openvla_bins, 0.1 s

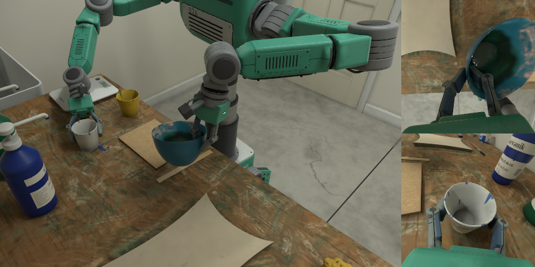R -353 6 1010, 29 85 -43, -95 20 -25, 69. L 1 28 807, -20 83 52, -82 -43 37, 5. Base. Camera 678, 0 -78 -62

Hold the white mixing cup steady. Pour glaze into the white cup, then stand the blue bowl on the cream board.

128 128 128 128 128 128 145 110 124 130 123 128 128 0 128 128 128
